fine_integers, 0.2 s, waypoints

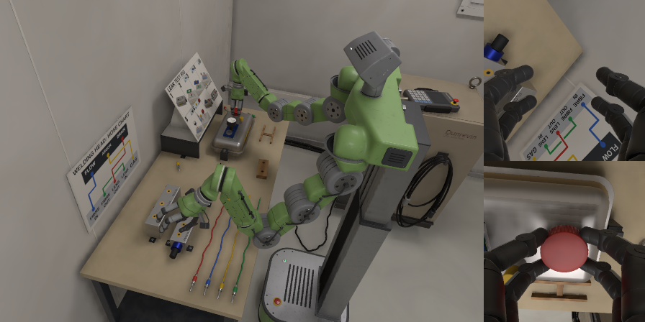R 573 -515 122, 0 0 -100, 10 -99 0, 30, tips 18 -23 146, 18 23 145, -18 23 146, -18 -23 146. L 561 394 251, 60 24 -76, 51 62 60, 64, tips 18 40 147, 18 -40 147, -18 -39 146, -18 39 146. Base. Camera 236 1013 1136, 14 -74 -66, -97 -24 7
57291,-51545,12248,-31368,-1631,41,3011,1844,-2318,14554,1842,2293,14540,-1842,2309,14571,-1842,-2313,14553,56132,39385,25113,9850,23686,6625,6408,1842,4015,14654,1842,-3992,14657,-1842,-3932,14622,-1842,3948,14616,0,0,0

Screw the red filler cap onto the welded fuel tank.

57230,-51579,12308,-31347,-1903,56,3040,1844,-2418,14554,1842,2393,14540,-1842,2409,14571,-1842,-2413,14553,56121,39377,25118,9852,23686,6630,6430,1842,4029,14655,1842,-4023,14659,-1842,-3892,14628,-1842,3978,14618,5,10,3
